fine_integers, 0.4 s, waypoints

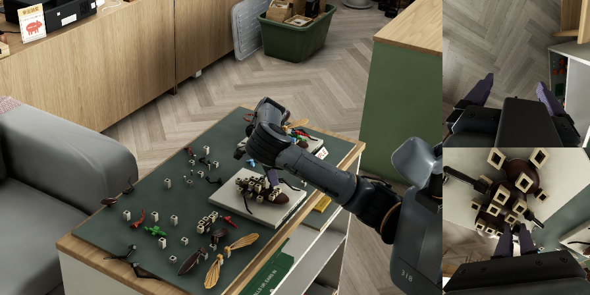R 49 -672 916, -25 11 -96, -35 -93 -2, 18. L 462 -37 707, 0 0 -100, 0 -100 0, 94. Base. Camera 1135 634 2110, -47 -70 -54, -84 55 2
4901,-67161,91586,-29985,5455,4119,1793,46177,-3681,70708,-31414,1,1,9400,0,0,0

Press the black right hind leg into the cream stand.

4904,-67161,91139,-29996,5452,4115,3293,46150,-3665,70692,-31410,3,6,9400,1,11,2
